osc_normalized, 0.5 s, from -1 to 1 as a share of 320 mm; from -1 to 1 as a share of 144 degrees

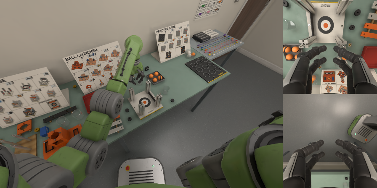R 229 -611 191, 0 0 -100, -47 88 0, 29, tips 19 -23 146, 18 23 147, -18 23 147, -18 -23 147. L 602 -2 192, -1 -1 -100, -44 90 0, 17, tips 18 16 147, 18 -16 147, -18 -17 147, -18 17 147. Base. Camera 106 -7 732, 58 -4 -81, -6 -100 0

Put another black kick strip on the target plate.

[0.000, -0.001, -0.001, 0.000, 0.000, 0.000, 0.53, 0.000, 0.000, 0.000, 0.000, 0.000, 0.000, 0.000, 0.000, 0.000, 0.000, 0.000, 0.000, 0.000, -0.001, 0.000, 0.000, 0.000, 0.000, 0.74, 0.000, 0.000, 0.000, 0.000, 0.000, 0.000, 0.000, 0.000, 0.000, 0.000, 0.000, 0.000, 0.036, 0.413, -0.001]
